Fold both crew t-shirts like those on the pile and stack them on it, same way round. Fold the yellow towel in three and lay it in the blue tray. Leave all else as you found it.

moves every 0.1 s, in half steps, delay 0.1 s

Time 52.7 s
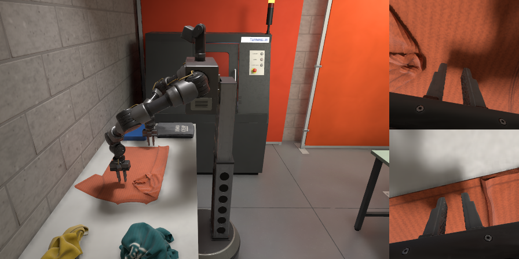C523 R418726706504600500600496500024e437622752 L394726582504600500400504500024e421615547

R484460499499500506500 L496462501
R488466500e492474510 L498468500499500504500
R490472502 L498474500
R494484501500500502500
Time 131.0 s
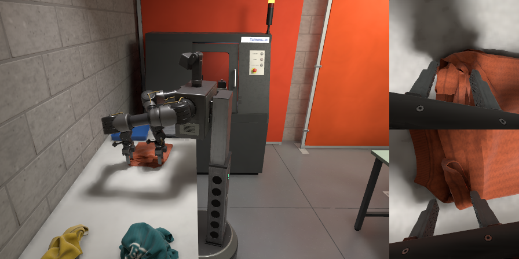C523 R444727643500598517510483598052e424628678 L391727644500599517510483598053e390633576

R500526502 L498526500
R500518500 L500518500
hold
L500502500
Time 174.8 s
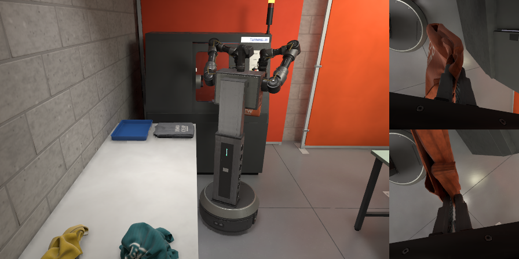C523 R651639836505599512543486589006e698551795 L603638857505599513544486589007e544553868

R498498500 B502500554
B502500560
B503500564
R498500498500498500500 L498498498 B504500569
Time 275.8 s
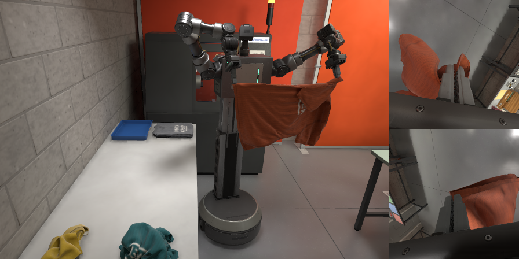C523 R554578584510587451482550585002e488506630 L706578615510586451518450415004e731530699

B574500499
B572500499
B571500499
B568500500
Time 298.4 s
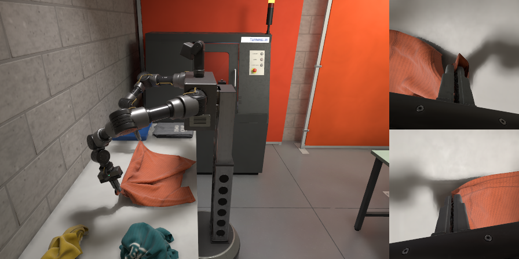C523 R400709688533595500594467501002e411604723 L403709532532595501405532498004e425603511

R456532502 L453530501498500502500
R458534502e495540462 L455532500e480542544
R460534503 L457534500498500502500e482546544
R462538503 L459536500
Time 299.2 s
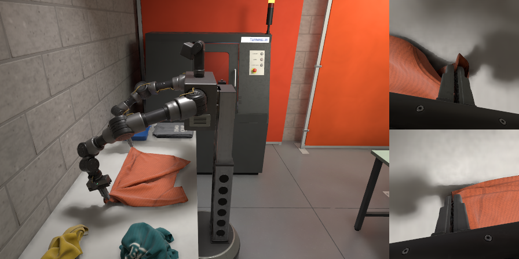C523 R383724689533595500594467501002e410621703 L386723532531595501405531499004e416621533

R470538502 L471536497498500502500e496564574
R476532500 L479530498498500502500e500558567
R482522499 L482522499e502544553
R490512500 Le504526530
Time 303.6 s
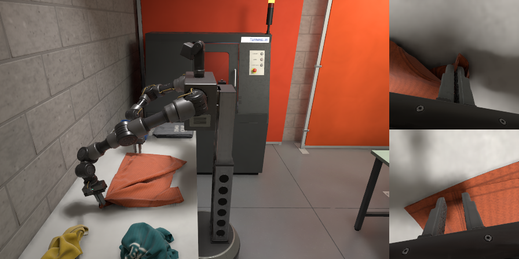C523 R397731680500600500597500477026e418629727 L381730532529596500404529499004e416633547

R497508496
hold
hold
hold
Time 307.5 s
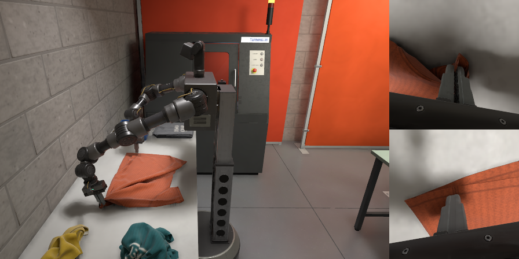C523 R396728679501600500598499482000e417627726 L381730532529596500404529499004e416633547

R498492500500498500500
hold
hold
hold
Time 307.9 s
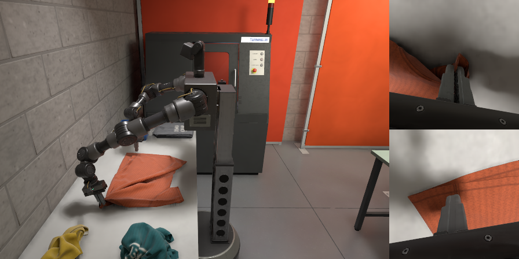C523 R395726679501600500599499484000e417626727 L381730532529596500404529499004e416633547

R502504500500502500538
R504510499500504500500
R504514499502506502500
R504514499502506502500
R502514500500506502500
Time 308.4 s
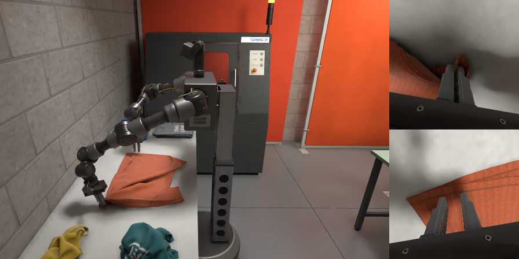C523 R396728679500600500598500482029e417627727 L381730532529596500404529499004e416633547

R504512499500506500500
R502508500
R502504500
hold
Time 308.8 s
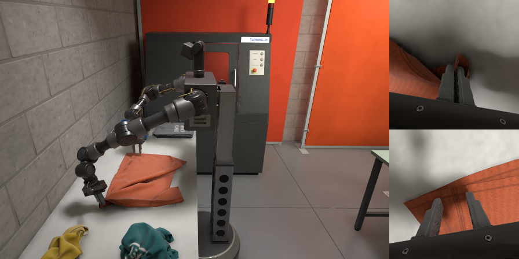C523 R396730679500600500598500478038e417629726 L381730532529596500404529499004e416633547

hold
hold
R500506500
R500514500
R502518500
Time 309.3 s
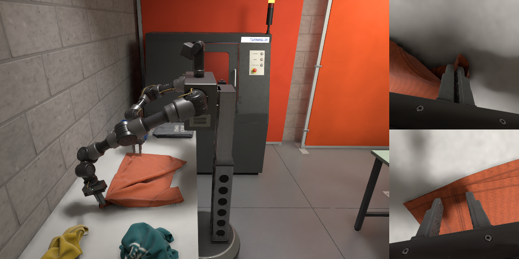C523 R396730679500600501598500478038e417629726 L381730532529596500404529499004e416633547

R500518500498500500500
R500512500
hold
hold
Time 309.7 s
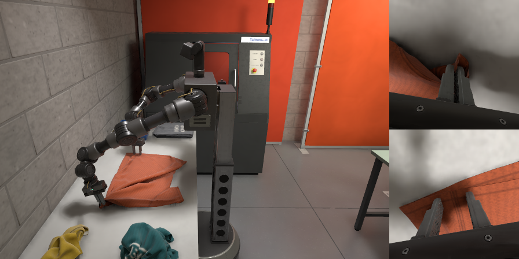C523 R396734679500600500598500478038e418631725 L381730532529596500404529499004e416633547

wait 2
R500504500
hold
R502504500
R502504502
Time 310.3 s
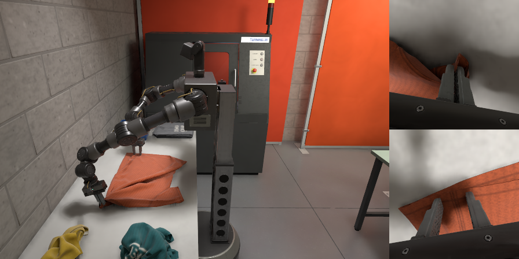C523 R396734679500600500598500478038e418632725 L381730532529596500404529499004e416633547

R500506502
hold
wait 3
R500506502500500500490
R502506502500500500490
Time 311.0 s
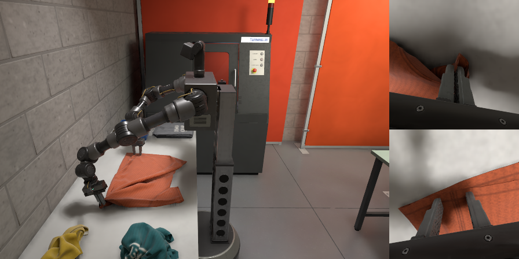C523 R396734679500600500598500478038e418632726 L381730532529596500404529499004e416633547

R502506502500500500490
R500506502500500500490
R500506500500500500490
R500506500500500500490
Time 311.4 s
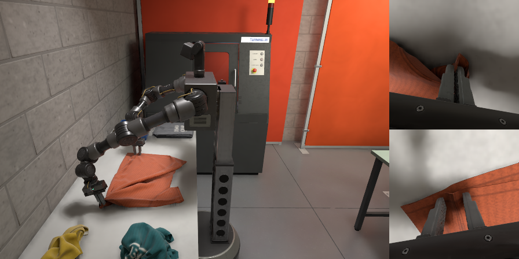C523 R396734679500600500598500478026e418632726 L381730532529596500404529499004e416633547

R500506500500500500491
R500506502500500500491
R500506500500500500491
R500506500500500500492
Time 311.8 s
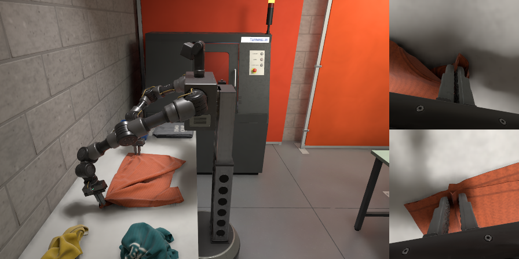C523 R396734679499600500598500478010e418632726 L381730532529596500404529499004e416633547

R500506500500500498495
R500506502500500498495
hold
hold
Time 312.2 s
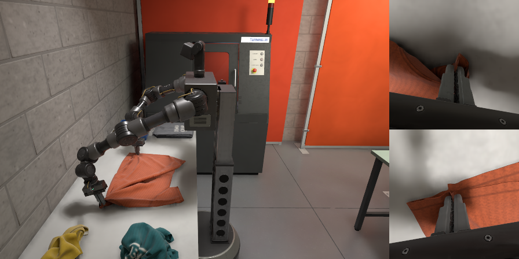C523 R396734679500600500598500478002e418632725 L381730532529596500404529499004e416633547

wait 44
R498490500500498500500
R496480501500496500500
R494470501500494502500
R496468501502494500500
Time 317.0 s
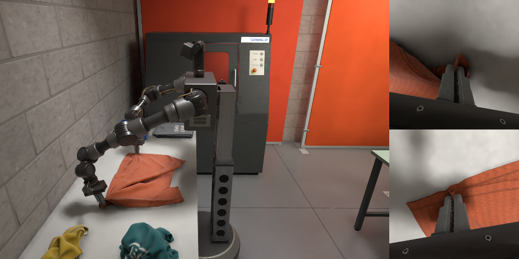C523 R396732679500600500598500480002e418631726 L381730532529596500404529499004e416633547

R496466499500494500500
R496468499500496500500
R496480501
R496490501500498500500
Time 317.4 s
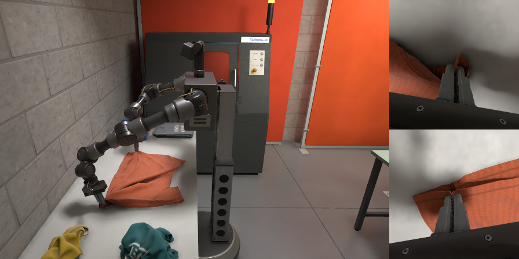C523 R395726679500600500599500483002e417627727 L381730532529596500404529499004e416633547

hold
hold
R496496501 L502492500500498502500
R490492502502498498500 L504480501
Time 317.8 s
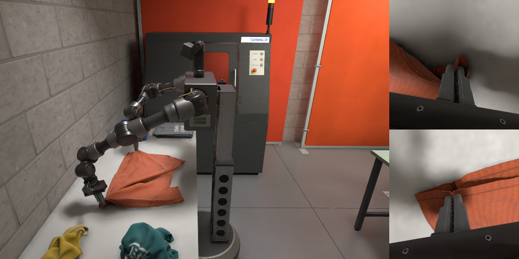C523 R395725679500600500599500484002e417626727 L381730532529596500404529499004e416633547

R482486503502496498500 L504466501501500504500
R478482504501496496500 L505456503501500504500
R474478505499494496500 L502446502501500506500
R471474506499494494500 L503440504501500506500
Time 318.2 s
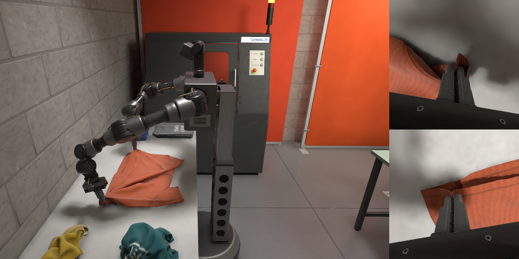C523 R391722680502600501599498486002e416624726 L381723532526596500404526499004e416625537

R471476506499494494500 L501438504499500506500
R471476506501494494500 L503442504499500506500
R471476506501494496500 L500442502501500508500
R472474505501494496500 L500442502501500506500e515452459
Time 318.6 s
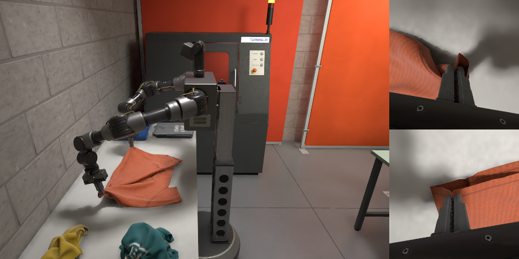C523 R386718681506600500599494490002e414621724 L381712533522598500402522499004e418615525

R475474507499494496500e491476485 L500442500501500506500e511452463
R473474507499494496500 L498442502499500506500e513452473
R473474507499496496500 L498440502500500508500e513448471
R472474505499496496500 L496442503501500508500e512446475
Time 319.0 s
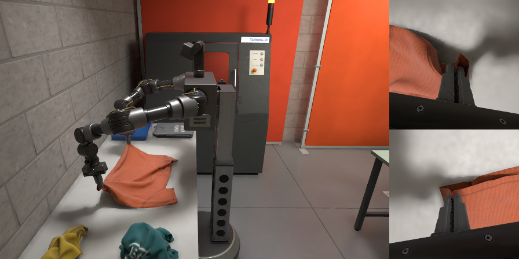C523 R380713682508600500599492494002e412616721 L381701533517599500401517499004e421606517

R472474505e490476481 L496442501501500508500
R472474505500496498500e490470479 L494442501501498506500
R472474503e490470478 L493442503499500506500
R474474505502496498500 L492442501500500508500e510454490
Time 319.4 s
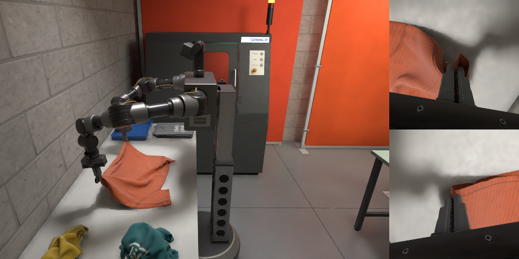C523 R375708683510599500599490496002e410612717 L380690533512599501401512498004e424597513

R474474505 L490442502500500508500e512448490
R474474505500496498500 L490442502500500508500
R474474505500496498500 L488442502500500508500
R476474504 L488442500500500508500
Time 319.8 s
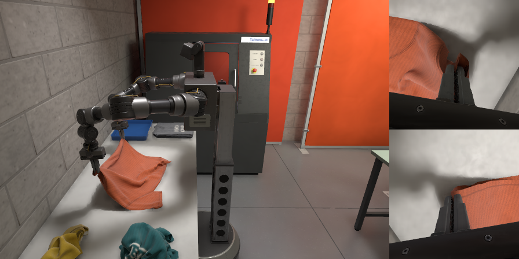C523 R370703684512599500599488499002e409608713 L378679533506600500400506499004e426588511

R478474504500498498500 L488444500501500508500
R478476504500498498500 L488450500501500506500
R482480503 L488458500501500506500e506468501
R488486502502498498500 L492470500499500504500
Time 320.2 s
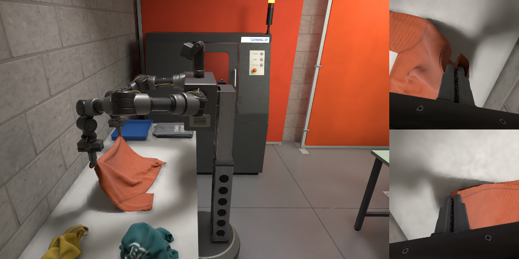C523 R366698684513599500599487500002e408605708 L376669534502600501400502499004e428582509

R494492501 L496482501
hold
hold
hold
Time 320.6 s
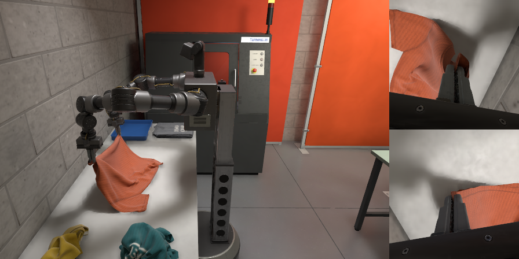C523 R365697684514599501599486501002e408605705 L375666534500600500400500499004e428579510

hold
hold
hold
hold
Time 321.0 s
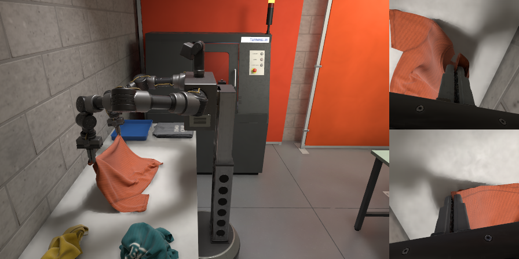C523 R365697684514599501599486501002e408605705 L375666534500600500400500499004e428579510

hold
hold
hold
hold
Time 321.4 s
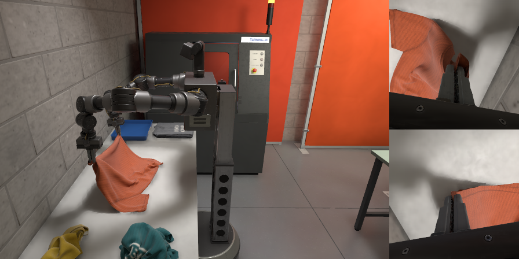C523 R365697684514599501599486501002e408605705 L375666534500600500400500499004e428579510

hold
hold
hold
hold
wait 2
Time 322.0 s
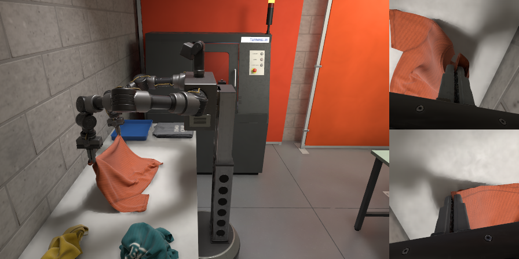C523 R365697684514599501599486501002e408605705 L375666534500600500400500499004e428579510

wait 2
L500500500
R500502500 L500508500500500502500
R498506500 L500518500501500504500
R498510500498500500500 L500530500
R498512500 L500538500499500506500
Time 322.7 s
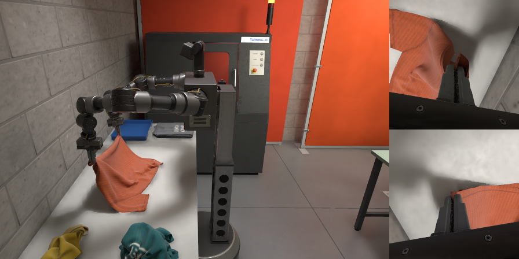C523 R364698684514599501599486501002e408605705 L375668534499600500400499499004e428581509

R498514500 L501542504499500506500
R496516501 L501542506500500508500
R496516501 L505540505500500508500
R496516501 L511536506500500510500
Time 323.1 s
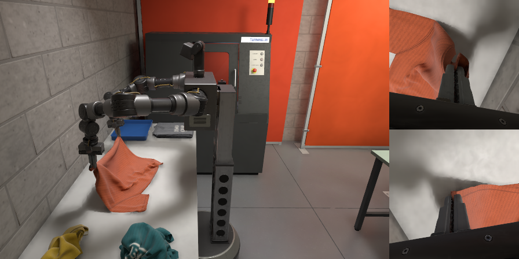C523 R364700684514599500599486501002e408607704 L375675534496600500400496499004e428584507

R498516500 L520532510500500510500
R498518502 L529530515502500510500
R498518502 L538528517502500510500e522510474
R498516502 L542528517500500510500e520512476
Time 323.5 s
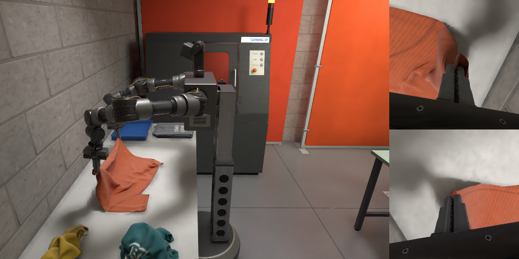C523 R363703685514599500599486501002e408610702 L378682536490599500401490499004e431589504

R498514500 L542526517500500510500
R498514502 L542528517500500508500
R498516502 L539528513501500508500
R498514502 L537528513501500508500
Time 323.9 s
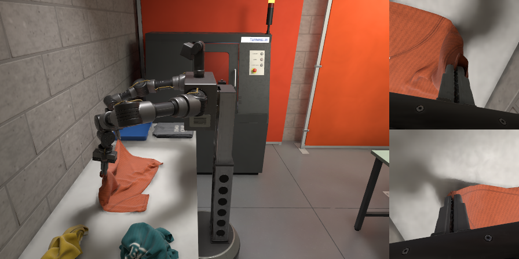C523 R363706685514599500599486501002e408612700 L386687539483599500401483498004e434591499

R498514502 L535530514500500508500
R498512500 L535528514500500508500
R498512500 L535530514500502508500
R498512502 L535528514501500508500
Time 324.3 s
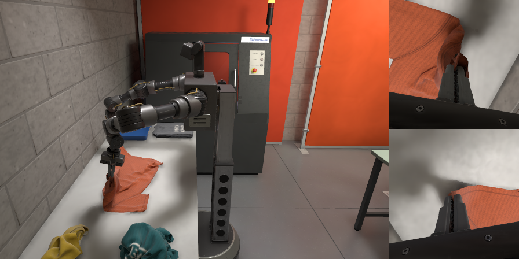C523 R363709685514599500599486501002e408615698 L393693541478598500402478499004e437595497

R498512502 L535530512500500508500
R498512502 L535528512500500508500
R498510500 L533528512500500508500
R498510502 L531526513501500508500e506518499
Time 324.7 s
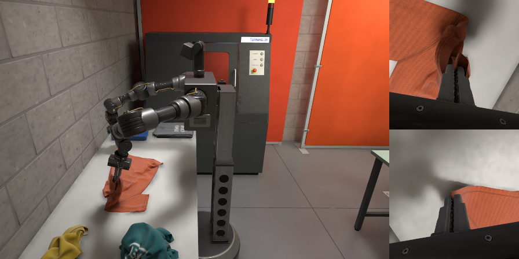C523 R362712685514599500599486501002e408617696 L399698544473596500404473499004e438600495

R500508502 L526520509501500506500e504512499
R500506502 L520514507
L511506504500500502500
hold
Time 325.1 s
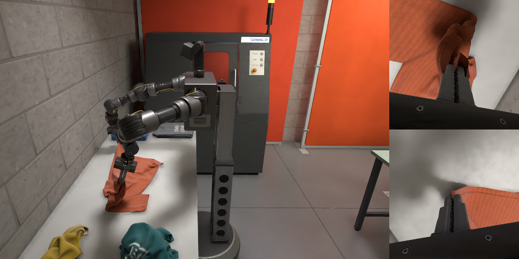C523 R362713686514599500599486501002e409618694 L404702546470595500405470499004e439603494

hold
L500500500
hold
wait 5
L506504501498500502500
